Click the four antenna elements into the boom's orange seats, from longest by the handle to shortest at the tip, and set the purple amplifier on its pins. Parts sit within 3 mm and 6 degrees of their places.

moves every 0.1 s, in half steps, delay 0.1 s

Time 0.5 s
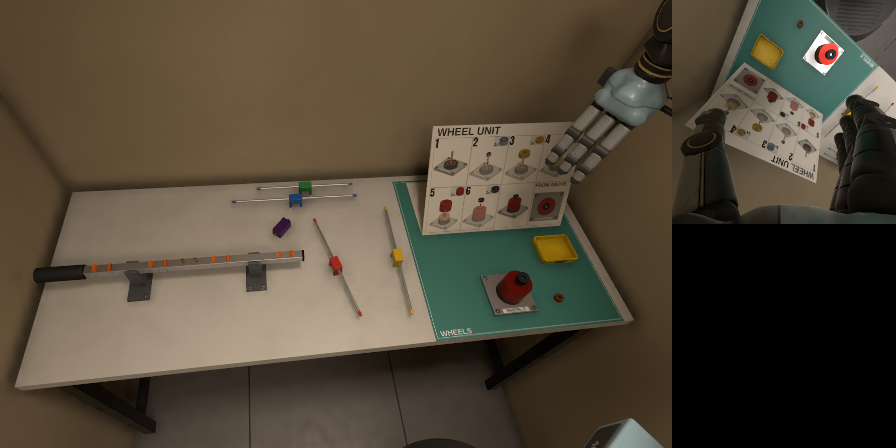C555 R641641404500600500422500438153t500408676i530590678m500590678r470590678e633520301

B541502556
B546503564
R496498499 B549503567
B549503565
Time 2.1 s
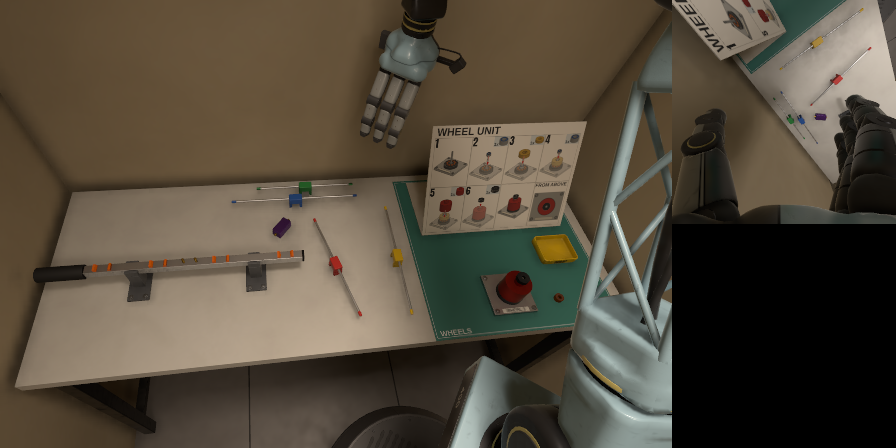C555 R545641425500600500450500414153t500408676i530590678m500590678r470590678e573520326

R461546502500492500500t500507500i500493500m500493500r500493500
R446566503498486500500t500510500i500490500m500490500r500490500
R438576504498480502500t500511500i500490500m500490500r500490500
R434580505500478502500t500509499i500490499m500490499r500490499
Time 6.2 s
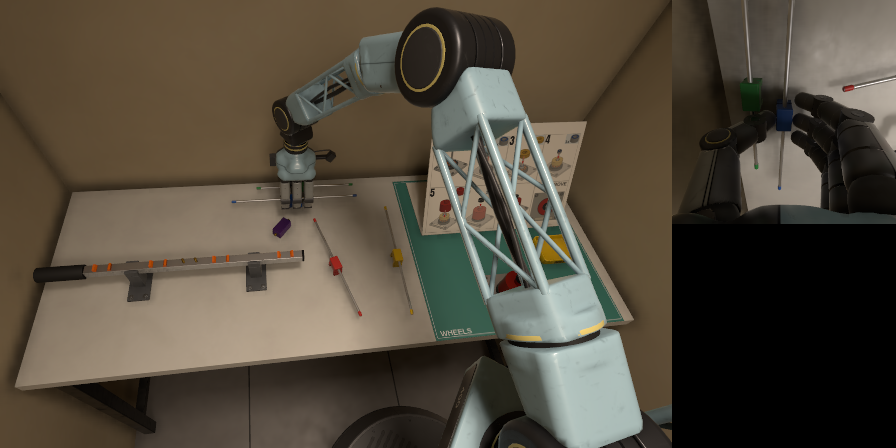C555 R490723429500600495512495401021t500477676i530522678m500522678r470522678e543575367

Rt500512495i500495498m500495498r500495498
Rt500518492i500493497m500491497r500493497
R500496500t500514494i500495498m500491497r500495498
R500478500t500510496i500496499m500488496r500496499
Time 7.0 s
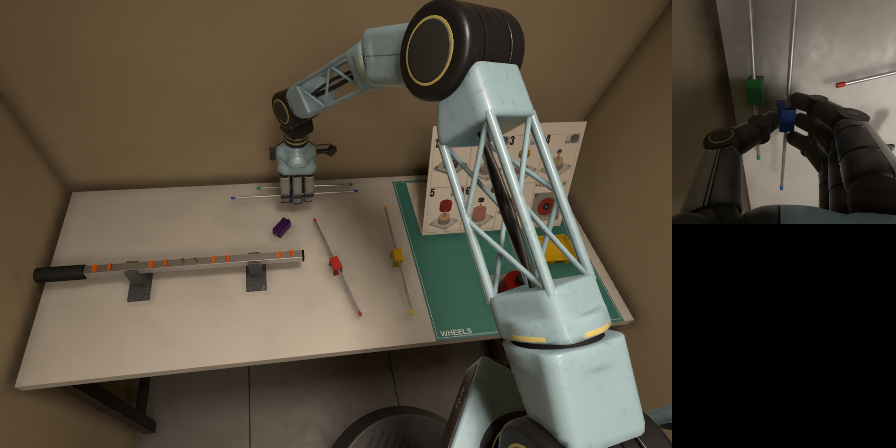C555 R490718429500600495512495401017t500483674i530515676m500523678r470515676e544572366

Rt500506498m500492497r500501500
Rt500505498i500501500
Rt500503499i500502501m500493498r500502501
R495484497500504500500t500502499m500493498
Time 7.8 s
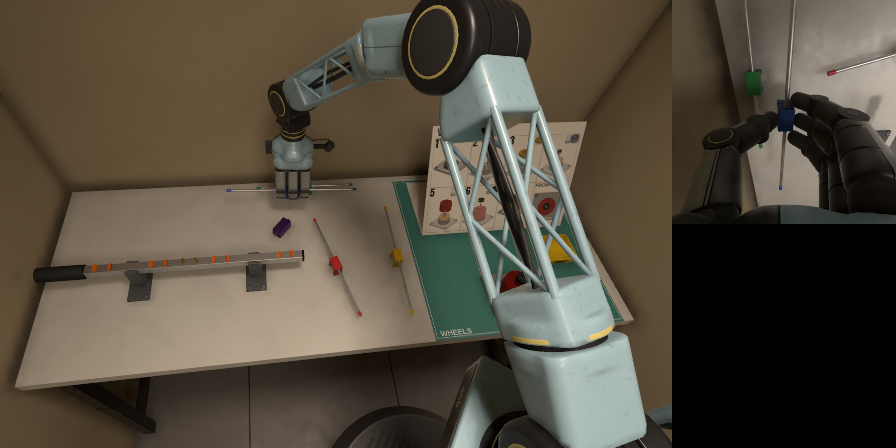C555 R487711427499600495505495400018t500481675i530517677m500522678r470517677e543567363

R411476447498542498500e431480459
R411480447498542498500e427484456
R409482447500542500500
R411484447500542500500
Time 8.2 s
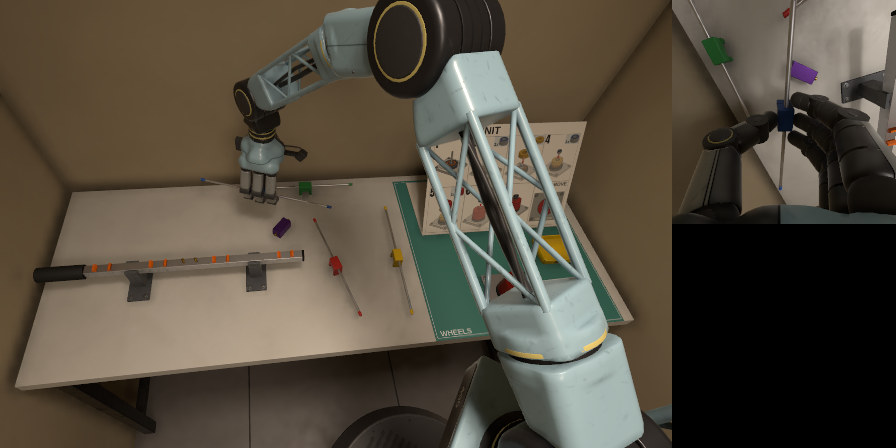C555 R469704417499600495474495403018t500481675i530517677m500522678r470517677e530562354

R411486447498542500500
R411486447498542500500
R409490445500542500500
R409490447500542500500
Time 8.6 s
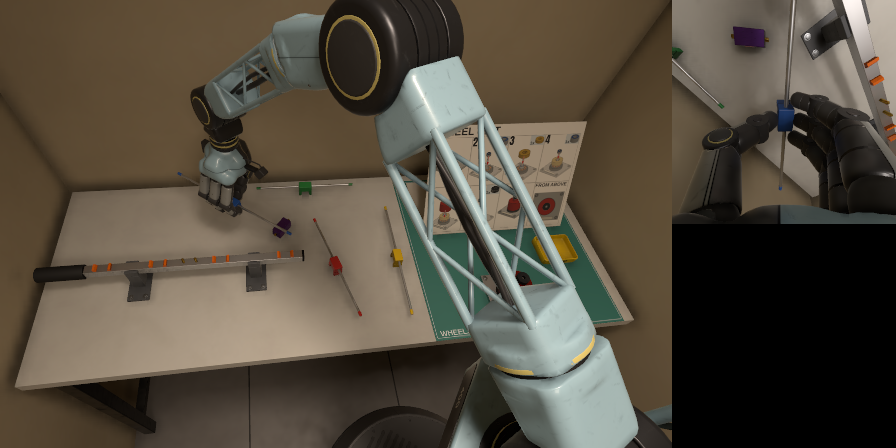C555 R450702405497600495446494416018t500481675i530517677m500522678r470517677e517561346

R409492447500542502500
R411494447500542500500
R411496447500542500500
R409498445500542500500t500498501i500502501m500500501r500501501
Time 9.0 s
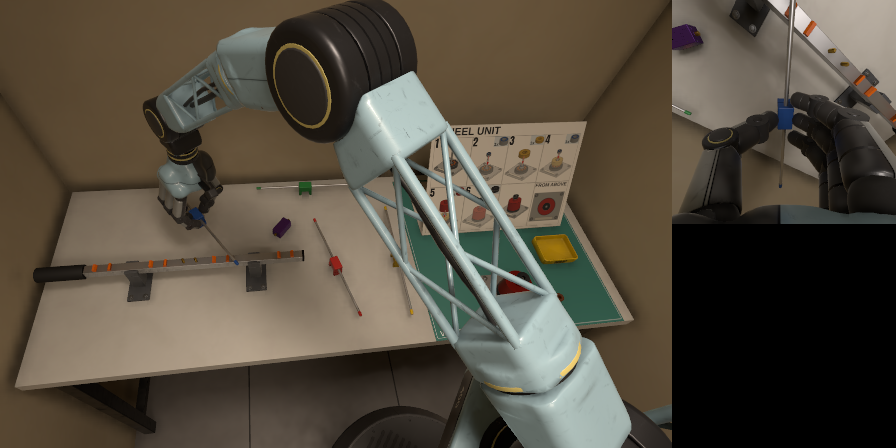C555 R431700394496600496422494438014t500482675i530517677m500519678r470517677e504562336

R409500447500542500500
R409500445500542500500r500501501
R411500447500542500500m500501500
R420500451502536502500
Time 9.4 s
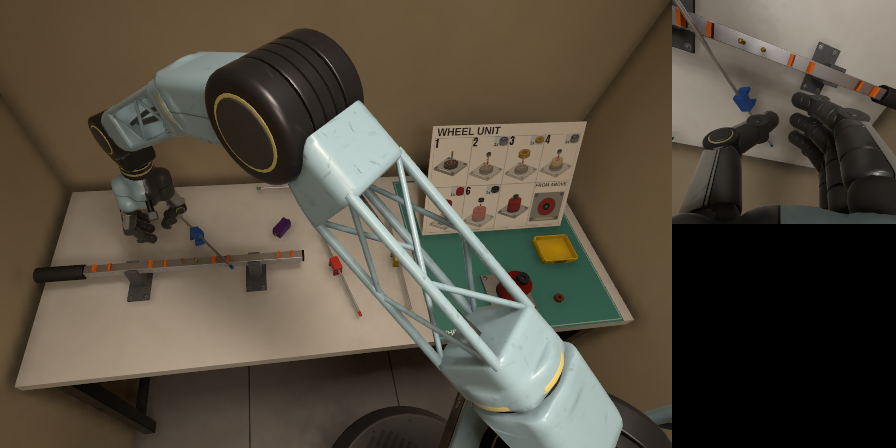C555 R411699383495600498407495465014t500481675i530518678m500518678r470518678e491566326

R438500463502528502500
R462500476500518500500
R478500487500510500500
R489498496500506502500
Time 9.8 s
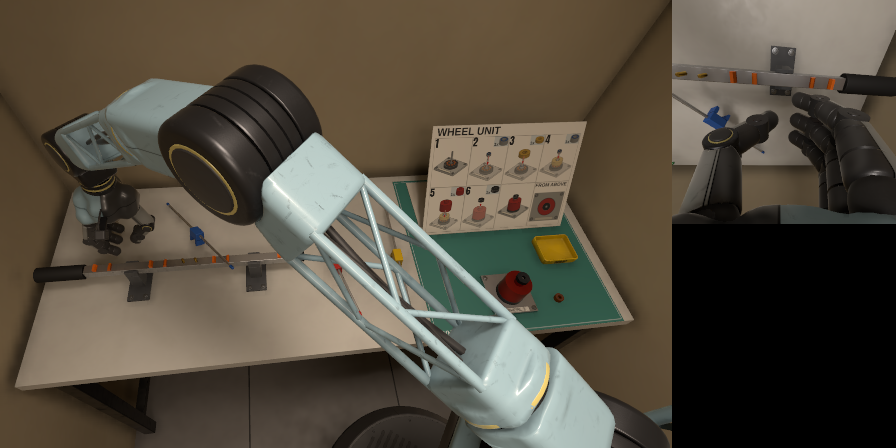C555 R398700375495600499401495486015t500480676i530518678m500518678r470518678e483571319

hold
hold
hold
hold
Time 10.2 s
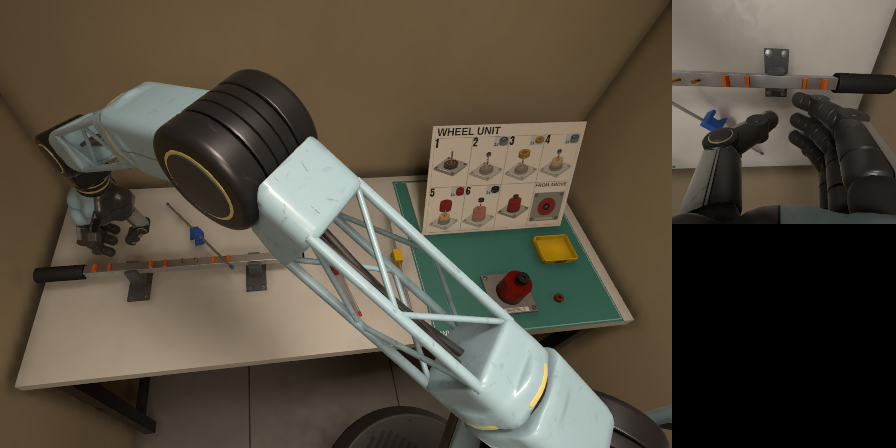C555 R396699374494600499401494488015t500480676i530518678m500518678r470518678e482571318

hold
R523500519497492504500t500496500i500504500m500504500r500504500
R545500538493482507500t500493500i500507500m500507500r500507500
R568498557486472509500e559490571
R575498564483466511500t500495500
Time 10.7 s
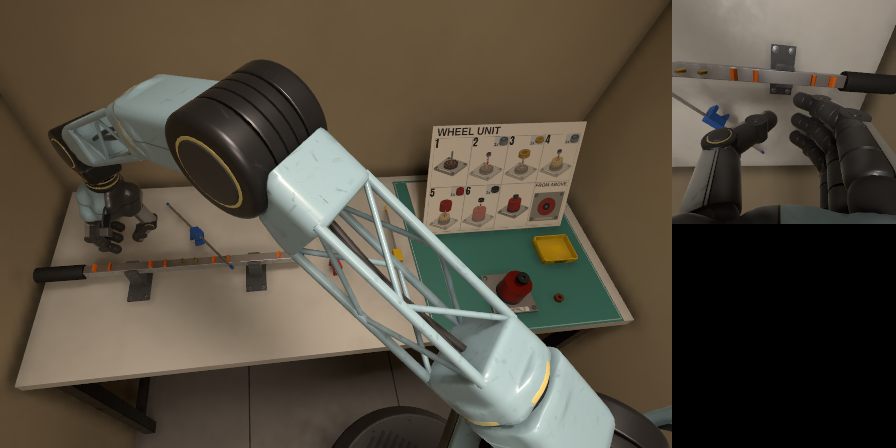C555 R401700377492600497402491482021t500478676i530521678m500521678r470521678e486570323

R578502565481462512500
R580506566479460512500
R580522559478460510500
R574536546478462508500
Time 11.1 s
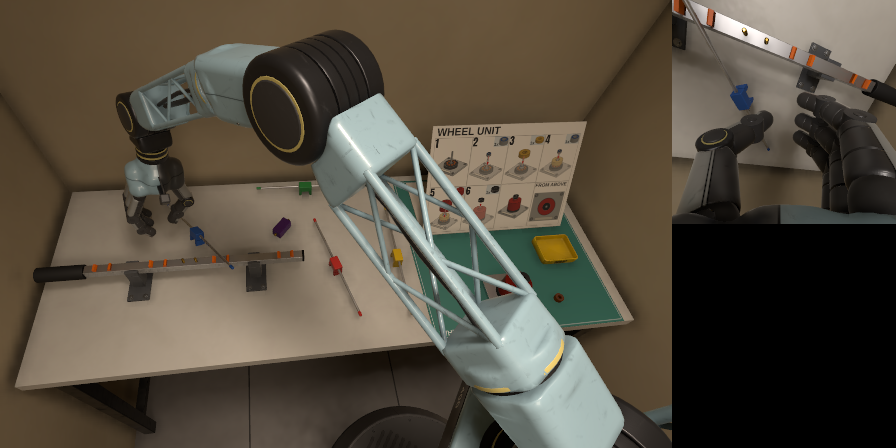C555 R417700390487597481411480459029t500473676i530525678m500525678r470525678e501572341

R559542529483470505500
R541534517489478504500
R523522507493486503500
R511512504496492499500
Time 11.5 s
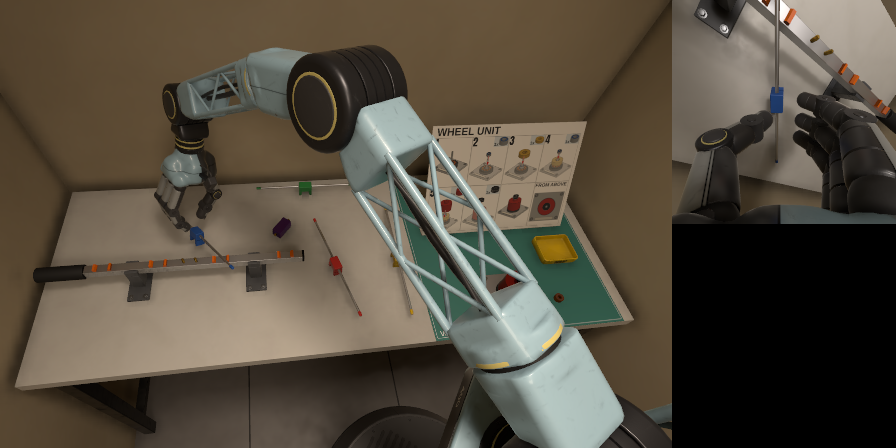C555 R429707397489594467424470443029t500473676i530525678m500525678r470525678e510582354

R505506503
hold
hold
hold
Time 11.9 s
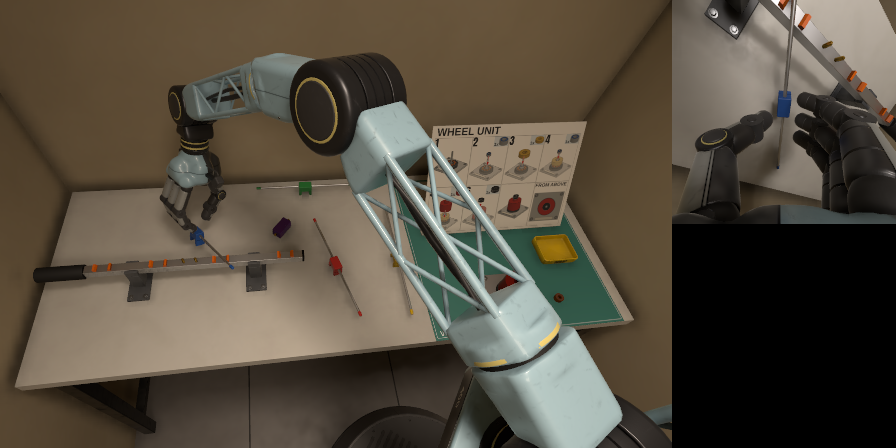C555 R431709398490593464426470441029t500473676i530525678m500525678r470525678e510585355

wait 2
R498512491498500500500
R497526485
R497532485
R498526489
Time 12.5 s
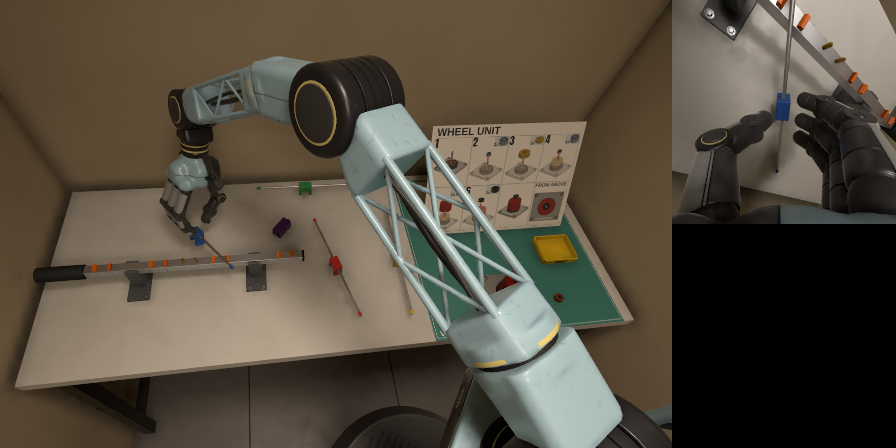C555 R431711396491593464426469441029t500473676i530525678m500525678r470525678e509586355

R500522492
R499522494
hold
R500504498
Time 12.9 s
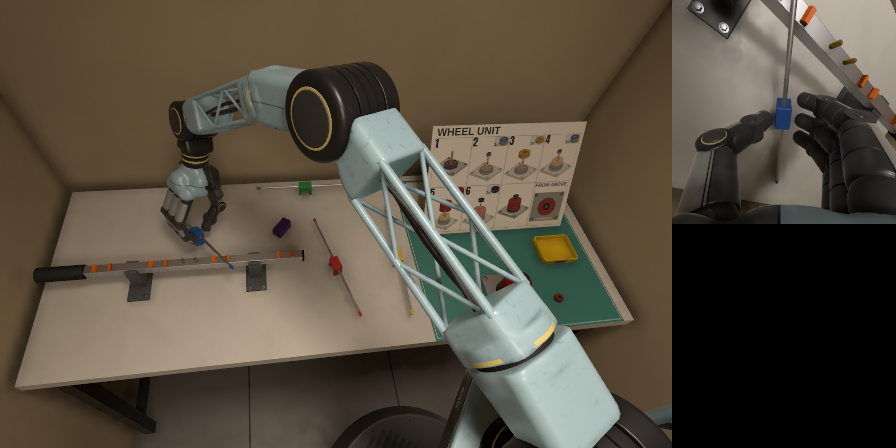C555 R430717394491593464425469441029t500473676i530525678m500525678r470525678e509589355

hold
Rt500503500i500497500m500497500r500496500
Rt500505500i500495500m500495500r500494500
hold
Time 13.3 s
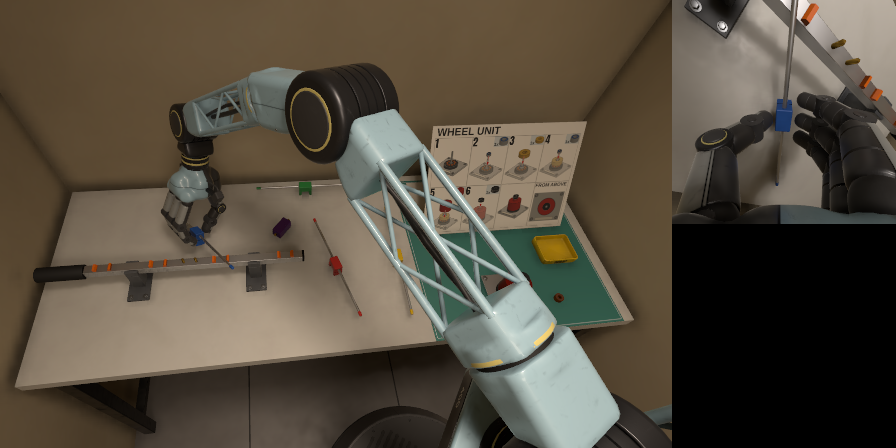C555 R430717394491593464426469441029t500473676i530525678m500525678r470525678e509589355

Rt500505500i500495500m500495500r500496500
Rt500502499i500499499m500499499r500498499
Rt500509496i500495498m500495498r500495498
Rt500516494i500493497m500492497r500492497
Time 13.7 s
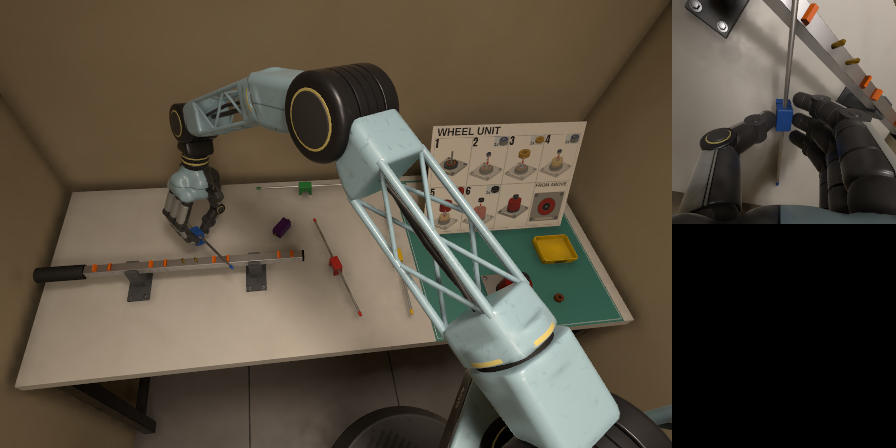C555 R430717394491593464426469441020t500477676i530519678m500521678r470519678e509589356

Rt500515494i500493498m500491497r500492497
R500488500m500489497
R500466500t500511496i500496499m500486496
R500462500t500510497r500498500
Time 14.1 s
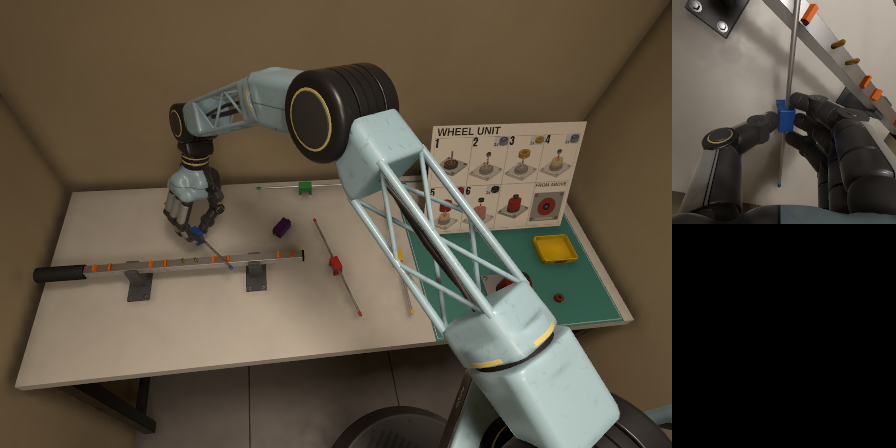C555 R430717394491593464426469441017t500482674i530515676m500522678r470513676e509588355

R500478500t500509497i500497499m500487496
Rt500508497m500488496r500499500
Rt500507498i500499500m500492498
Rt500505498i500500501r500501500
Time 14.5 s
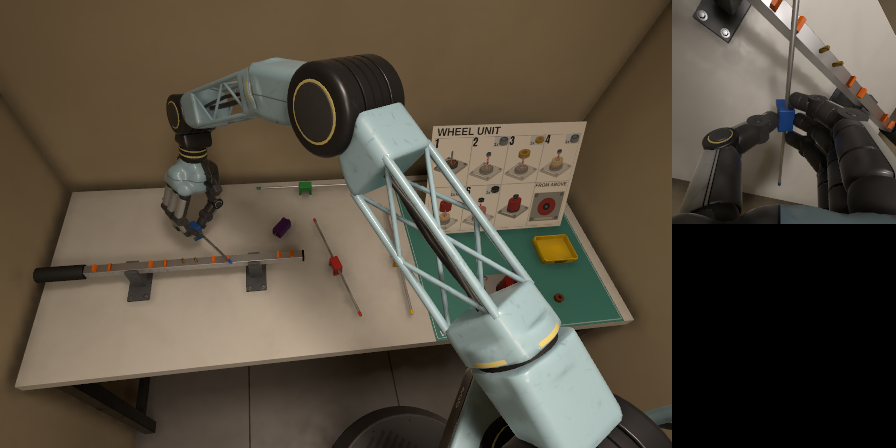C555 R430712394491593464425469441017t500482674i530514676m500522678r470513676e509585355

R497486495502506498500t500504499m500493498
R487466491506514499500t500503499m500493498r500502501
R468450477515524499500t500502500i500501500m500494498
R445452462521532498500t500501500r500502501
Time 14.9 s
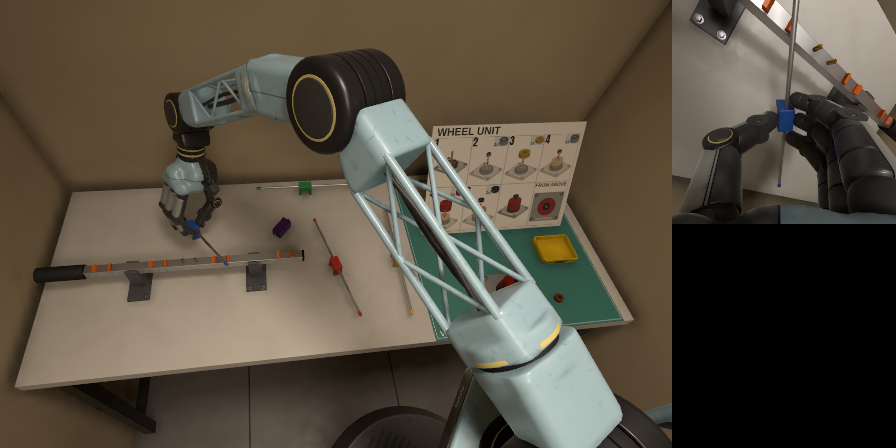C555 R429709393489593466423471444018t500481675i530515677m500522679r470513676e509581353

R425464450523536497500t500500499i500502500
R418476444524538495500t500502499i500501500
R417482446524538493500m500494498
R417488446522538490500t500504499i500499500m500493498r500499500e435484417
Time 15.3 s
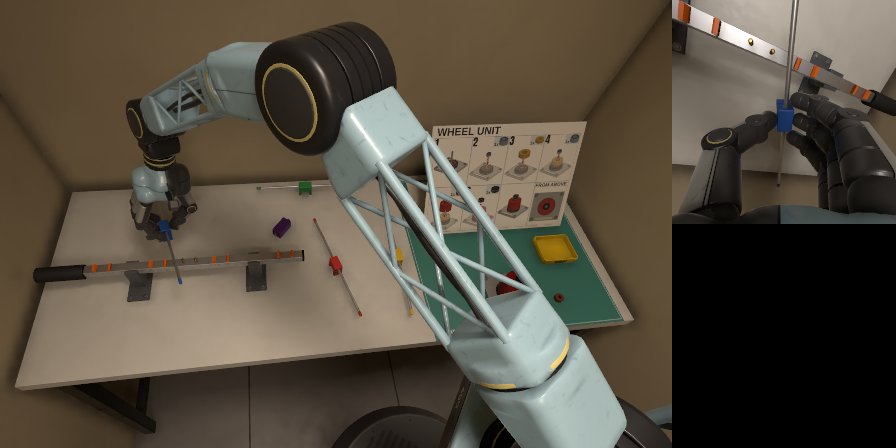C555 R415701385485598484410480462019t500479675i530516677m500521678r470515677e501568338

R424494452520532492500t500507498i500498500m500492498r500498500e446498434
R444500464516524493500e454506444
R462500476511516494500
R477498485507510497500t500504499m500494498
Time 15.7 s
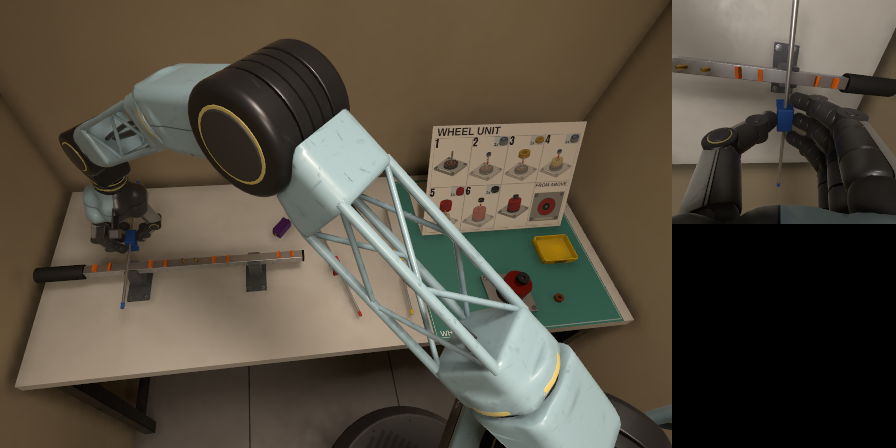C555 R400700376489599501402490482018t500480675i530515677m500521678r470514677e488567323

R489498494504504499500t500502499i500501500r500501500
Rt500501500i500502500m500495498r500502500
R500500498502500500500t500501500m500495499
Rt500501500
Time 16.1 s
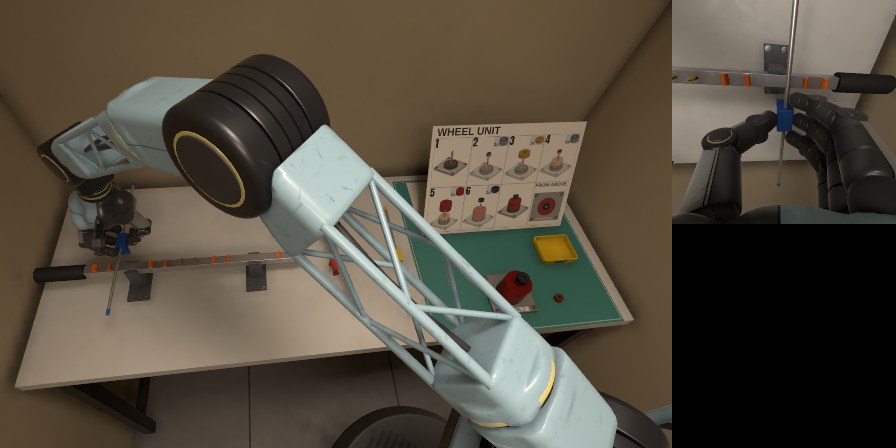C555 R397699374491599505401492486018t500479675i530516677m500521678r470514677e485568319

Rt500502499
hold
hold
R485500483500500502500t500503499m500495498
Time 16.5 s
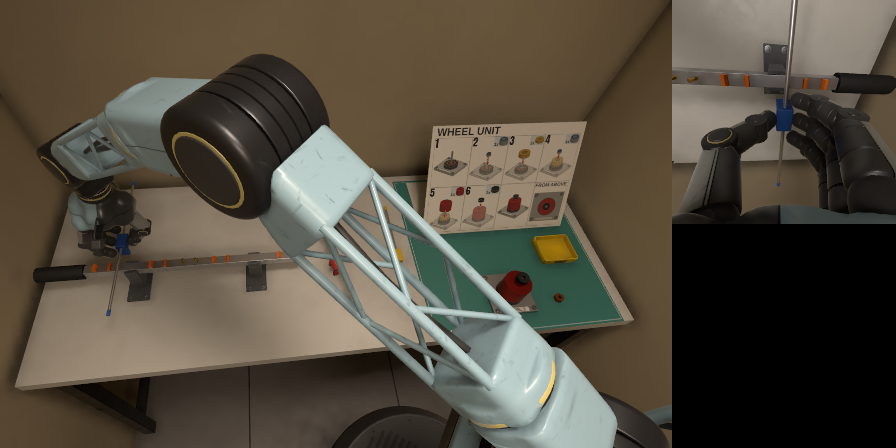C555 R397699373491599506401492486019t500478676i530517677m500520679r470515677e485567318

R468502467499500504500t500504499i500499500
R458502455499500504500m500494498r500499500
R460504457499500504500t500505499
R468512465499500504500
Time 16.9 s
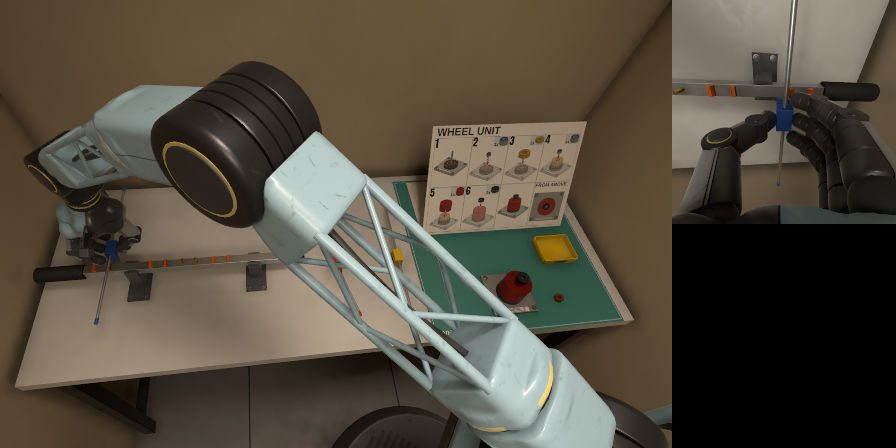C555 R391700368489599505401490486018t500479676i530516677m500520678r470515677e483568316

R477522475499500504500t500504499m500495498
R488528487t500503499i500501500r500501500
R497528495t500502499m500497499
R500518498t500501500i500501500m500499500r500501500
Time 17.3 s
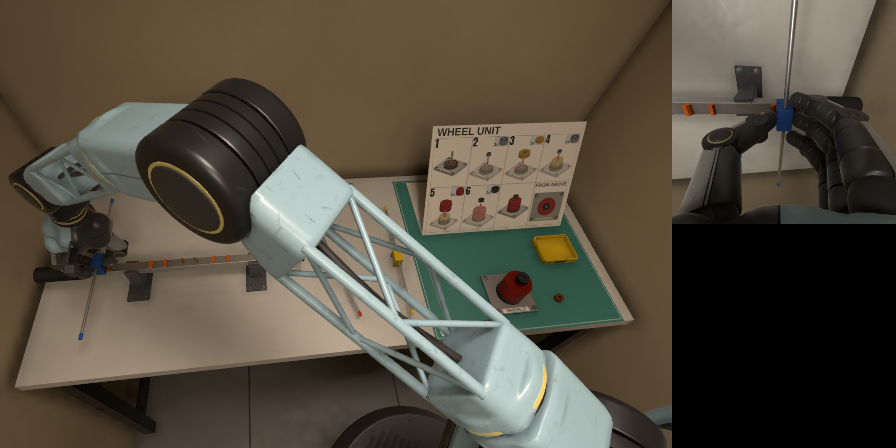C555 R386704362487599505402487486018t500479676i530516677m500520678r470514677e480571314

Rt500499500m500500501
Rm500501500
Ri500501500r500501500
Rt500498500i500502500m500501499r500502500
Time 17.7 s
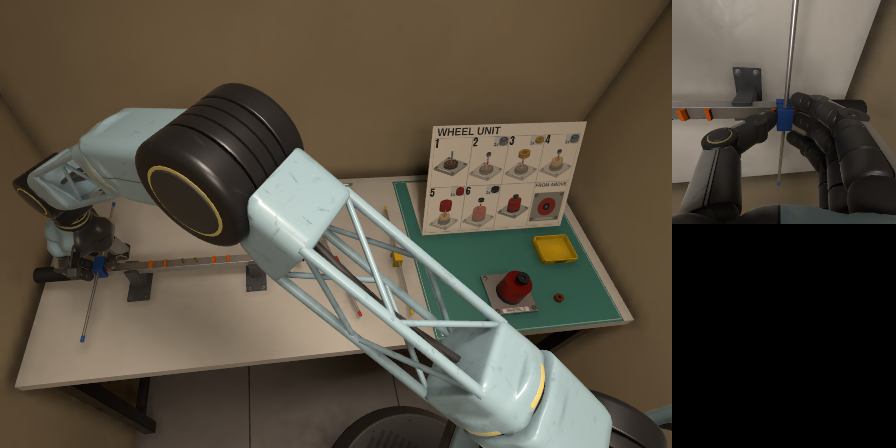C555 R386706362487599505402487486020t500479676i530517677m500522679r470515677e479572314

R500502500t500496500i500504500m500503499r500504500
Rt500493500i500505500m500504499r500507500
Rt500492501i500505501m500503500r500507501
Ri500504501m500501500
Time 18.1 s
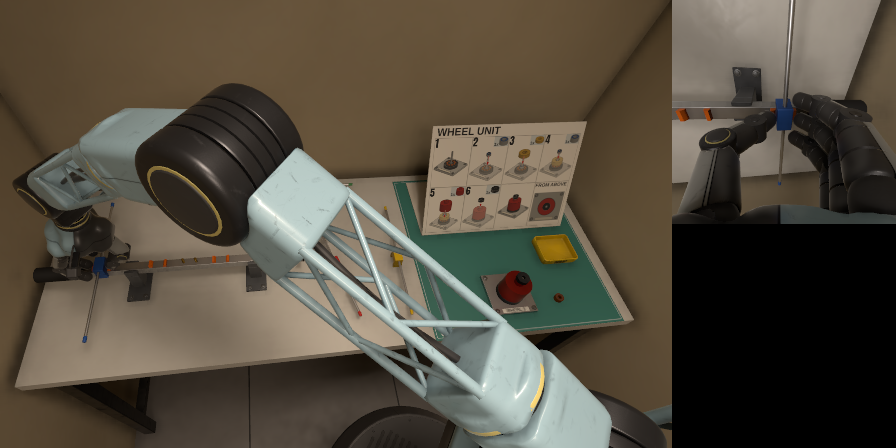C555 R386706362487599505402487486025t500476675i530520677m500524678r470519677e479572314

Rm500499500
Rt500501500
Ri500501500r500501500
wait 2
R496484501498500500500t500501500
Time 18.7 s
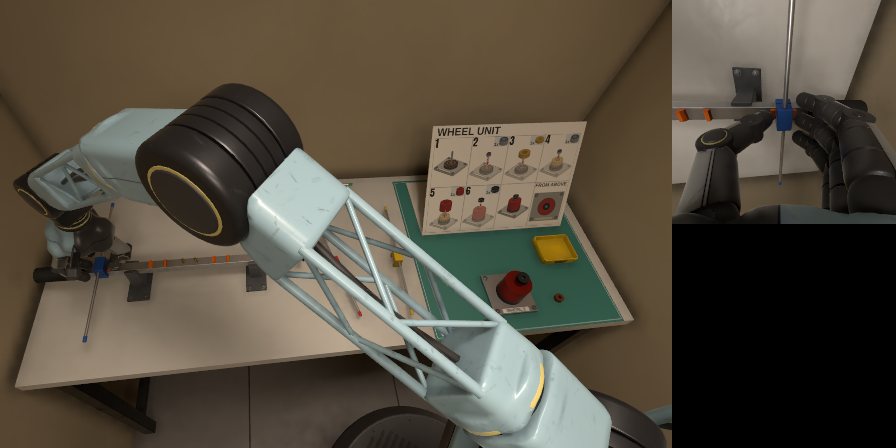C555 R386706362486599505402487486030t500472676i530524678m500525678r470524678e479572314

R490470500495500497500
R482468500495500497500
R474480499495500497500
R472494498495500497500
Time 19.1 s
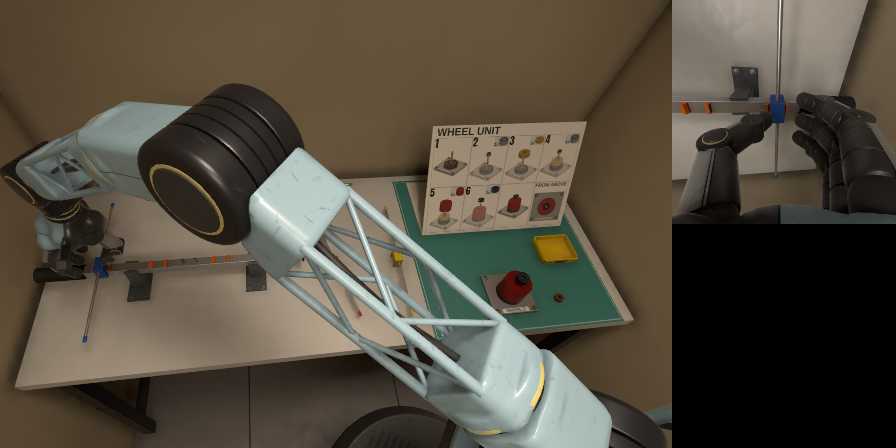C555 R383701362488599502402488487029t500473676i530524678m500525678r470524678e479573315

R476504497495498497500
R486512499
R494518499498500500500
R496524499
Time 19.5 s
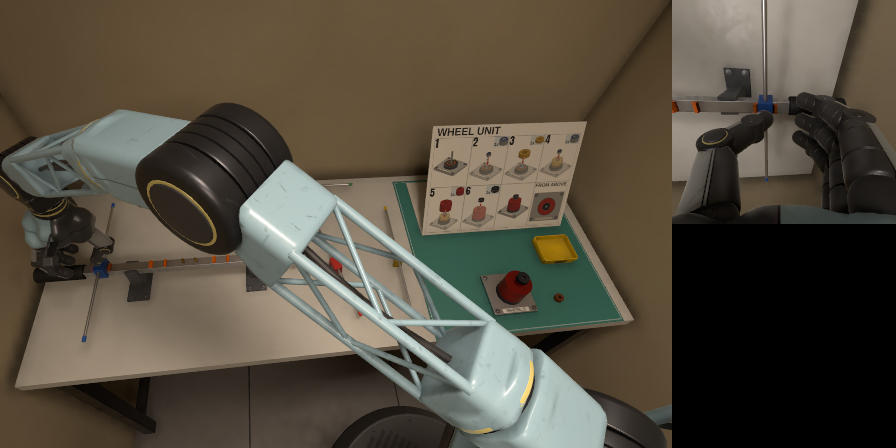C555 R379701361490599499401490486029t500473676i530524678m500525678r470524678e477579316

R496530499
hold
R496528499
hold
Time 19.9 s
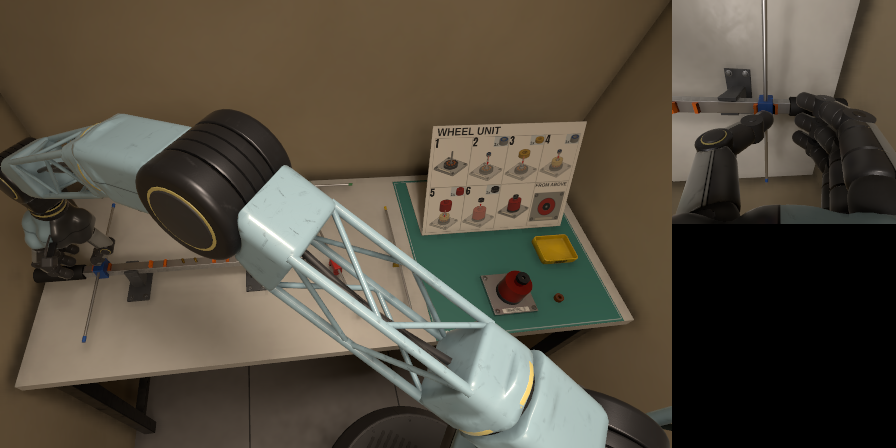C555 R379702361491600499401491487028t500473675i530524678m500525678r470524678e476581316

hold
R498510500
R504496499t500499502i500501500r500501500
R530486502
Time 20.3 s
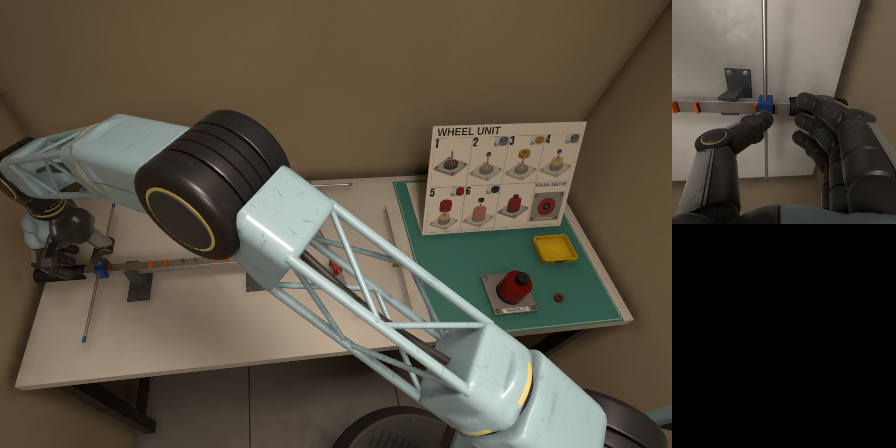C555 R379702361492600499401492487029t500473675i530524678m500525678r470524678e476581315

R564480507
R591482513t500500499
R605494514t500500499
R611500515
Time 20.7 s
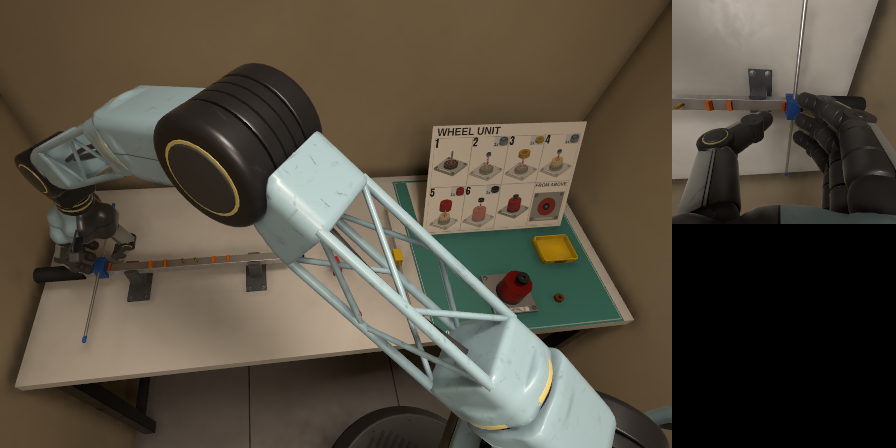C555 R393699363490599499401489487029t500473676i530525678m500525678r470525678e483569317

R613498515
R615498516
R613500515
R613500515
